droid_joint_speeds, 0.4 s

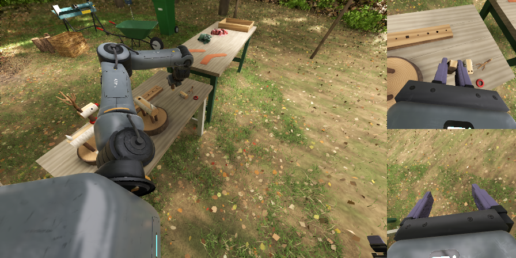R joints 39 7 -20 83 -27 -65 -132, 732 -100 890, 75 16 -64, 10 -99 -13, 94. L joints 45 110 -61 87 -82 -32 7, 167 855 939, -28 67 -69, 92 39 0, 22. Torso joints 299. Base. Head 80 52. Camera 173 74 1426, 11 61 -79, 98 -18 0

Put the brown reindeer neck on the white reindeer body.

[0.00, 0.00, 0.01, 0.00, -0.01, -0.01, 0.00, 0.00, -0.55, 0.75, -0.10, 0.52, 0.37, 0.56, 0.37, 1.00, -0.002, 0.000, 0.000, 0.000, 0.00, 0.00]
